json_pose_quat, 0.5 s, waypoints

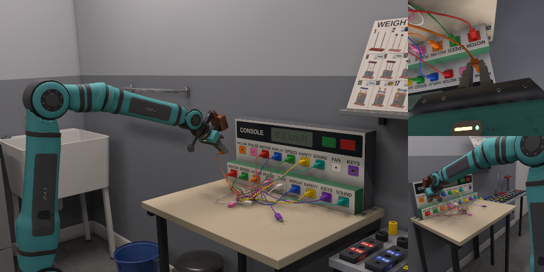R 819 186 154, 72 19 -67, -25 97 0, 15. Camera 67 -1405 531, 38 91 -18, 92 -39 -4
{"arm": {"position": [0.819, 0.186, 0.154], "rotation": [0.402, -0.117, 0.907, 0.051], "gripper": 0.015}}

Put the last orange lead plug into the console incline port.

{"arm": {"position": [0.886, 0.209, 0.145], "rotation": [0.405, -0.126, 0.904, 0.056], "gripper": 0.000}}
